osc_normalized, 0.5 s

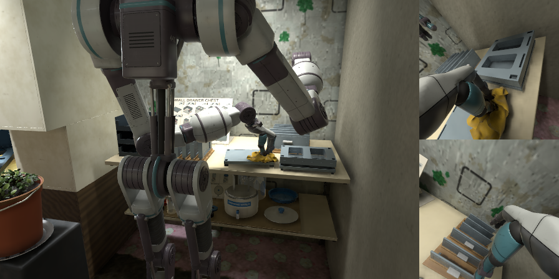R 761 -402 1019, 0 0 -100, 100 0 0, 119, tips 21 -14 152, 30 130 154, 6 130 155. L 489 -280 800, -1 -1 -100, -74 67 0, 0, tips 21 -47 153, 31 -64 155, 6 -62 153. Base. Camera -856 -376 1253, 93 26 -27, 26 -96 -3

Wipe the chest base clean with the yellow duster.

[0.000, 0.000, 0.000, 0.000, 0.000, 0.000, -1.00, 0.000, 0.000, 0.000, 0.000, 0.000, 0.000, 0.000, 0.000, 0.000, 0.004, -0.009, 0.023, 0.000, 0.000, 0.000, 1.00, 0.000, 0.000, 0.000, 0.000, 0.000, 0.000, 0.000, 0.000, 0.000, 0.000, 0.000, 0.000]
